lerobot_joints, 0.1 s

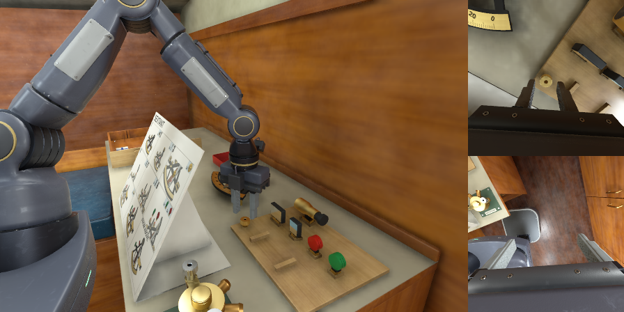R joints 12 -12 5 94 -19 95 -10, 299 -353 395, 0 0 -100, 0 -100 0, 110. L joints -6 43 -11 98 -20 41 57, 487 223 55, 0 0 -100, 70 -71 0, 38. Torso joints 583. Base. Camera 365 -324 406, 17 92 -34, 98 -19 -3
{"right_j1.pos": 12.1, "right_j2.pos": -12.0, "right_j3.pos": 4.8, "right_j4.pos": 93.7, "right_j5.pos": -18.9, "right_j6.pos": 95.2, "right_j7.pos": -9.6, "right_grip.pos": 100, "left_j1.pos": -5.5, "left_j2.pos": 42.5, "left_j3.pos": -11.1, "left_j4.pos": 98.1, "left_j5.pos": -19.8, "left_j6.pos": 40.6, "left_j7.pos": 57.4, "left_grip.pos": 35, "t1.pos": 583.3, "forward.pos": 0.0, "left.pos": 0.0, "turn_left.pos": 0.0}

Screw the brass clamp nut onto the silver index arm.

{"right_j1.pos": 12.1, "right_j2.pos": -12.0, "right_j3.pos": 4.8, "right_j4.pos": 93.7, "right_j5.pos": -19.0, "right_j6.pos": 95.2, "right_j7.pos": -9.6, "right_grip.pos": 100, "left_j1.pos": -5.1, "left_j2.pos": 44.4, "left_j3.pos": -11.4, "left_j4.pos": 98.2, "left_j5.pos": -20.0, "left_j6.pos": 38.4, "left_j7.pos": 57.5, "left_grip.pos": 35, "t1.pos": 583.3, "forward.pos": -0.1, "left.pos": 0.2, "turn_left.pos": 0.0}
